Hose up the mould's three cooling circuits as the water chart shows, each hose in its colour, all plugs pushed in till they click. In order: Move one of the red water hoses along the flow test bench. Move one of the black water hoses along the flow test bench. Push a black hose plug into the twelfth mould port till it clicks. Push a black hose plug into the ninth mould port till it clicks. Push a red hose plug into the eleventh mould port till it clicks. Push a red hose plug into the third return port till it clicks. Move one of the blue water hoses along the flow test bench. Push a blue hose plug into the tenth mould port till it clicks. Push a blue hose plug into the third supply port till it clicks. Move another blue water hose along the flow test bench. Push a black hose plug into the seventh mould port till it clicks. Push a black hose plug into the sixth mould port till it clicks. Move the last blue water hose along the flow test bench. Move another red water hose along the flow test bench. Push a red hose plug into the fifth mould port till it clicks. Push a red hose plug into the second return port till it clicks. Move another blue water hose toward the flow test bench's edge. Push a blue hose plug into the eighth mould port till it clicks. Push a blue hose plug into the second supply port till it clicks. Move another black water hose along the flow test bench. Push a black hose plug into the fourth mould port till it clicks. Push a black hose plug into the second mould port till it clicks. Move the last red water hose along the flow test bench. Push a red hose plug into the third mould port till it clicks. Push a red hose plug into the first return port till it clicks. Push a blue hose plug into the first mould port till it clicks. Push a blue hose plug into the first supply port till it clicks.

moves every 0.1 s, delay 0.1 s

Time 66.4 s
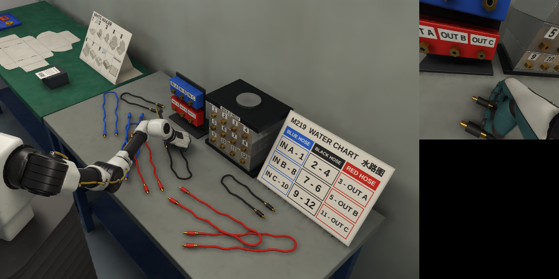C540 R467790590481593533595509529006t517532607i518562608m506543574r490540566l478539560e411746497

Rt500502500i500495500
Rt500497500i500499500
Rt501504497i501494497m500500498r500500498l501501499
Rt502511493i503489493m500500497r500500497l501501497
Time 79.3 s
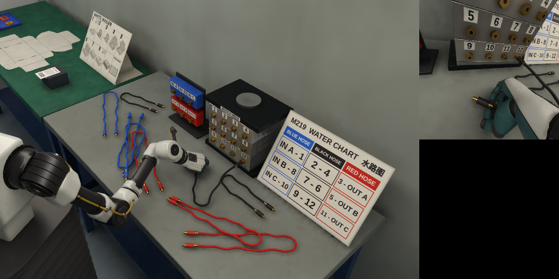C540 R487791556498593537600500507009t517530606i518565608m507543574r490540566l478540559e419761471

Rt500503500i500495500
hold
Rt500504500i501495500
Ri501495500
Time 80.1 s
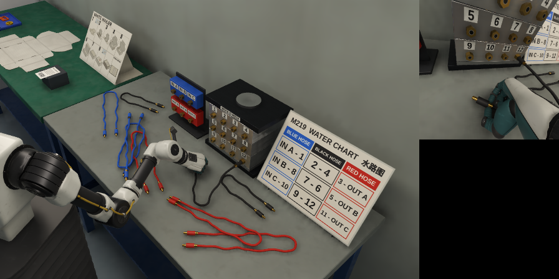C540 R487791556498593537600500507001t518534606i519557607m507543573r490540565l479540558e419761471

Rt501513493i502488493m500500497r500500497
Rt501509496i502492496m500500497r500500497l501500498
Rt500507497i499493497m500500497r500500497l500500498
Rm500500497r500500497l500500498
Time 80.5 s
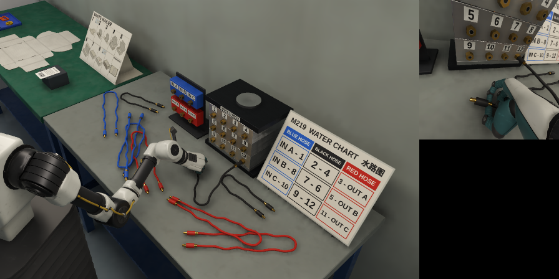C540 R487791556498593537600500507000t517536605i521556607m507543568r490540561l479540555e419761471

Rt501507497i500492496m500500497r500500497l500500498
hold
R499497499m500500497r500501498l500501498
R499489499501501500500
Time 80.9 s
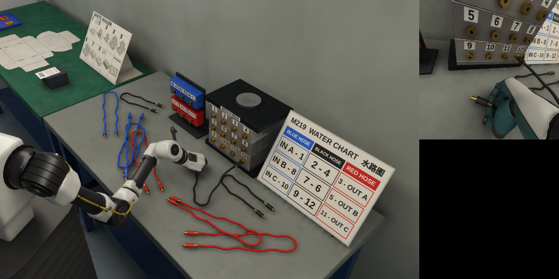C540 R487791556498593537600500507000t517535605i520556607m507543565r490540558l479540553e419761471

R499480500501503500500
R500474501502507500500m500501499r499501499l500501499
R500475501503512500500
R502480502504515499500
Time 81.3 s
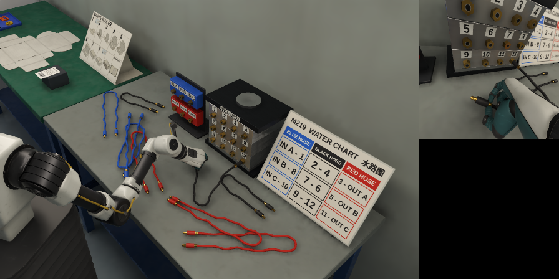C540 R488782557501592540600500496000t517535606i520556607m507544563r490541557l478541551e419760473

R503486504504515499500r500502499
R506488506503513500500
R508489507502511500500
R505492505501507499500
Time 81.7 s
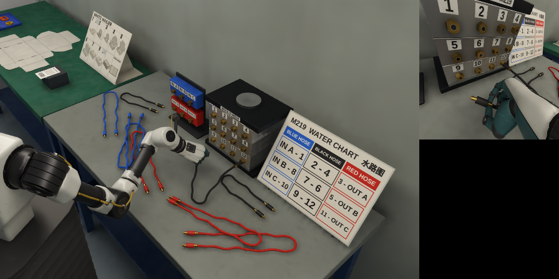C540 R491777559510590543597500477000t517535606i520556607m507544563r490543556l478542551e418757480

R501496501
hold
hold
hold
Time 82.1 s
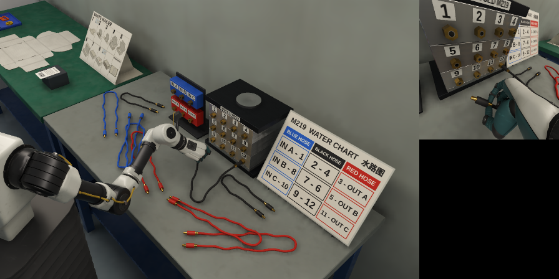C540 R492777560511590543597500475000t517535606i520556607m507544563r490543556l478542551e418756481

B501502498
B506510492
B512521483
R496498503500500500500 B519532475
B525542467
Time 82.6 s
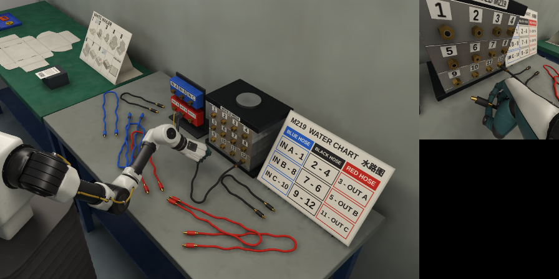C540 R491777559513590543596500472000t517535606i520556607m507544563r490543556l478542551e413756485

B529550461
B532554457
B533555456
B532553457
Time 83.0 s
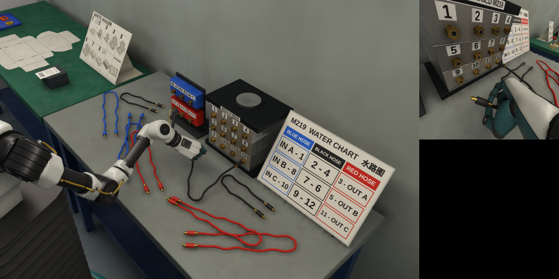C540 R487777562518590541592500461000t517535606i520556607m507544563r490543556l478542551e401756497

B529548461
B526543465
B519532474
B512521483
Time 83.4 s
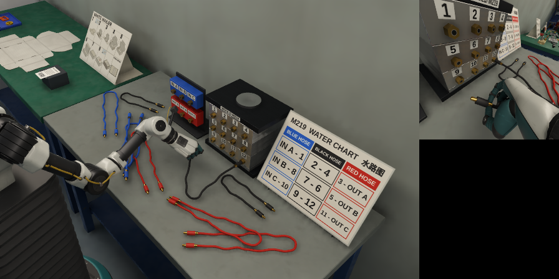C540 R485777565522590538587500451000t517535606i520556607m507544563r490543556l478542551e393756507

B505510492
hold
hold
hold
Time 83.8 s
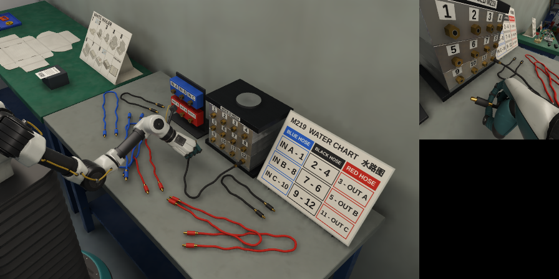C540 R484777564523590538586500449000t517535606i520556607m507544563r490543556l478542551e392756508

hold
hold
hold
hold
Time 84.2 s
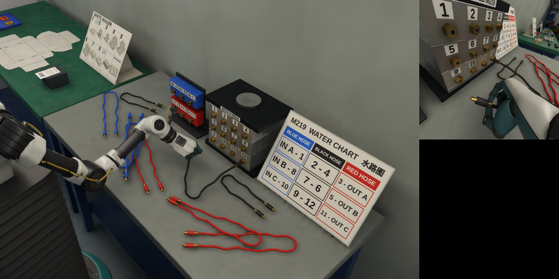C540 R484777565523590538586500449000t517535606i520556607m507544563r490543556l478542551e392756509

hold
hold
hold
R502498503501505499500
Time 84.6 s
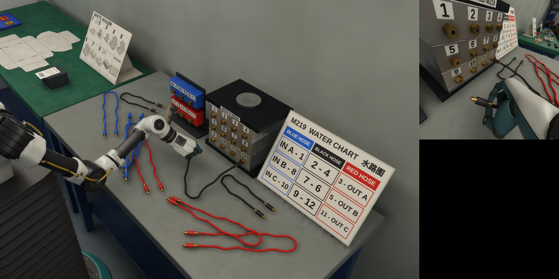C540 R484777564523590538586500449000t517535606i520556607m507544563r490543556l478542551e392756509

R506498507502510498500
R508498509503514498500
R508499508503516497500
R509502509503515497500
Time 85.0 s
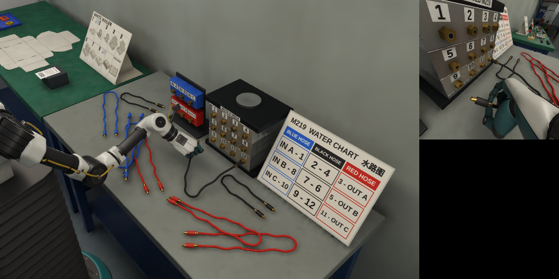C540 R488777567530588537577500437000t517535606i520556607m507544563r490543556l478542551e393752515

R510504510503513498500
R508504509502509499500
R506502507501505499500
R503501504
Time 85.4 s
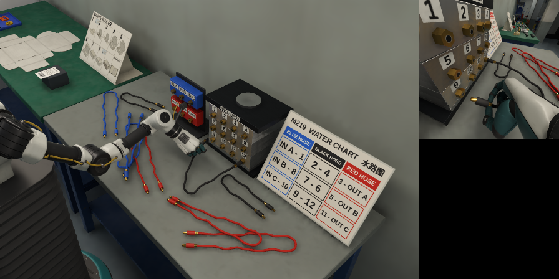C540 R492779571538586534566500425000t517536606i520556607m507544563r490543556l478542551e396746522

R501499502
hold
R499498500
hold
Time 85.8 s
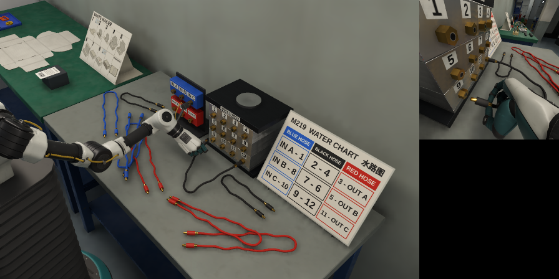C540 R493780572539586534566500425000t517536606i520556607m507544563r490543556l478542551e396745523

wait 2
R504503498
R508507498
R510506500
R508501502
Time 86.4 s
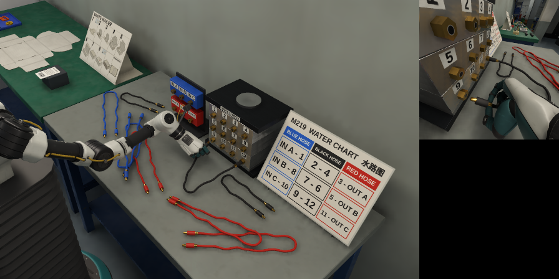C540 R496783571539586534566500425000t517536606i520556607m507544563r490543556l478542551e398743523

R504498502
hold
hold
hold
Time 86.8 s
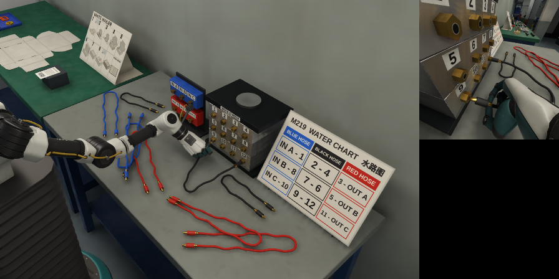C540 R498783572539586534566500425000t517536606i520556607m507544563r490543556l478542551e400741524

hold
R499497500
R499496501
R500495502
R500496503
R501496503
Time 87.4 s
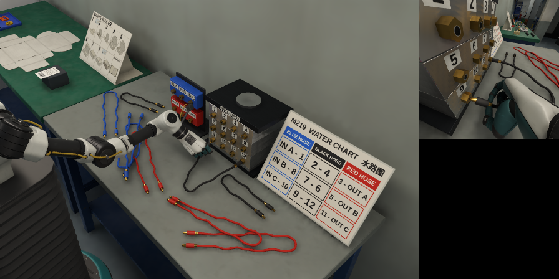C540 R498782573539586534566500425000t517536606i520556607m507544563r490543556l478542551e400740525

R502497503
R502497503
Rt503510496i501490495
R499493503t503511495i501488494
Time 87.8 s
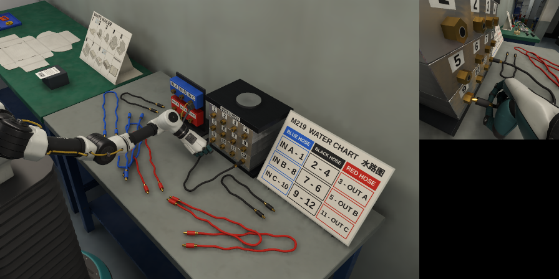C540 R499782573539586534565500424000t515536605i520556607m507544563r490543556l478542551e401738526

R497491503t504513493i502487492
R496489504t504515492i501485491
R496488505t504516490i502483489
R497488505t505517490i504483489
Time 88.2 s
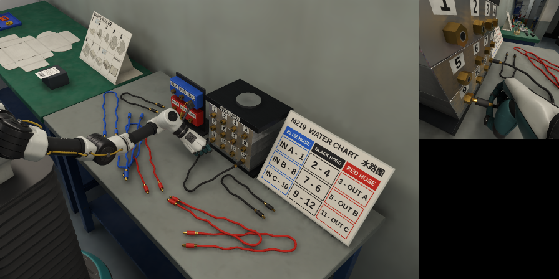C540 R498780574538586534565500424000t515537605i519556608m507544563r490543556l478542551e400739526

R498488505
R498490505
hold
hold
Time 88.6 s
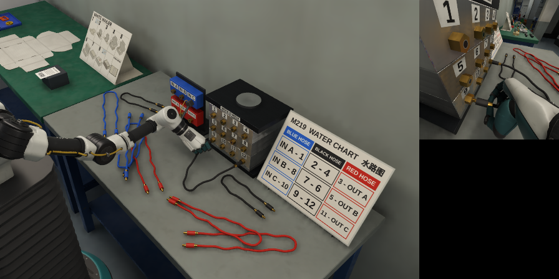C540 R498779574538586533565500424000t515537605i518556608m507544563r490543556l478542551e400739526

hold
R497491506
R496490508
R498490510
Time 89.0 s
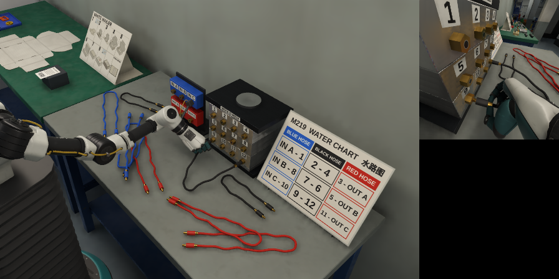C540 R497778574538586533565500424000t515538605i518557609m507544563r490543556l478542551e400739527

R501492511t504517490i504480486
R503492512
R504492514
R505492515
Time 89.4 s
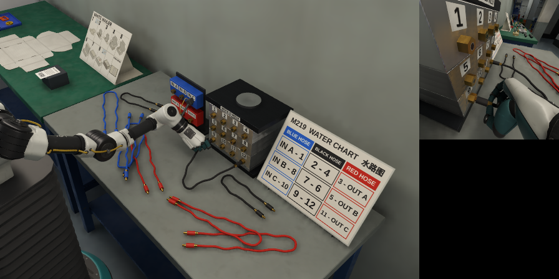C540 R498778576538586532565500424000t516538605i518558610m507544563r490543556l478542551e401734529

R504492515
R505492515
hold
R504492510
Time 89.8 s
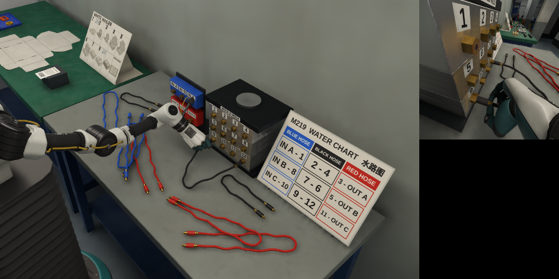C540 R498778577538587532564500423000t515539604i518559610m507544563r490543556l478542551e402732531

R502493505
R501493505
R501493506
hold
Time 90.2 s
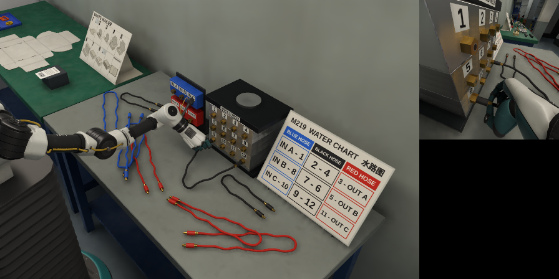C540 R498778577538586533565500424000t516539604i518558610m507544563r490543556l478542551e401735529

hold
R500495504t504513492i504481487r500500501
R499497501t503504497i502490493m500499504r500498503l501498502
R498497500t502494501i500502497m500499509r500499505l501498505
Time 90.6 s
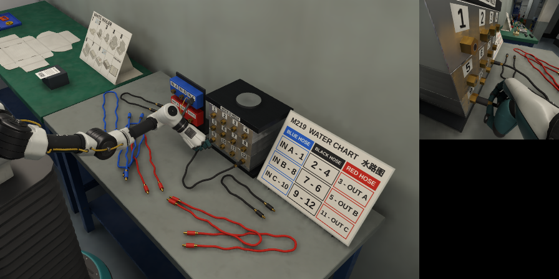C540 R498778576539586533565500424000t516539605i518558610m507544563r490543556l478542551e401736528

R498495500t501491502i499506498m499500508r500499506l501498507
R496487496t501490503i499507499m499500506r500499505l500499506
R494481488t501494501m500500502r500500504
R496478475t500499500m500500502r500500503
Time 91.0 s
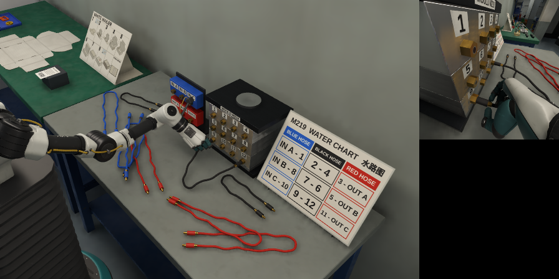C540 R497775576539586534566500425010t517529607i518565608m506543573r490541563l479539558e400740526

R499479463499499501500i500499500l500500501
R503486454498499503500
R506493449497499503500r500499501
R506497447496499503500
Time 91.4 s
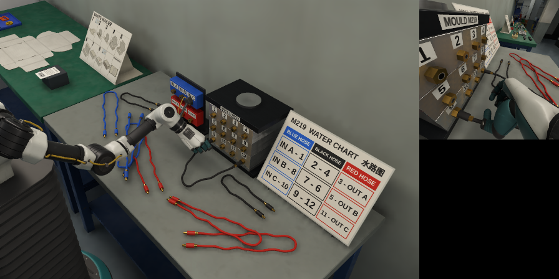C540 R498768559536587533566501425010t517529606i517565608m506543574r490541565l478539560e401748513

R503499447496498504500
R499499447496498504500
R496499447496498504500
R493499447496498504500
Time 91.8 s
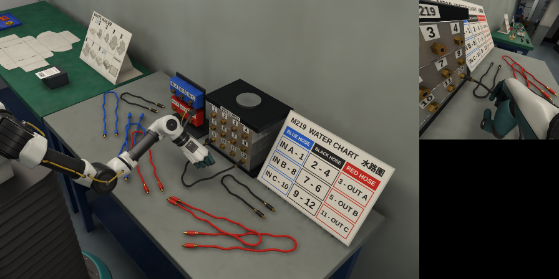C540 R498769537531591529568500427010t517529606i517565608m506543574r490540566l478539560e405753493

R491499448496498504500
R489499448496499504500
R488500448496499504500
R488501448496498504500
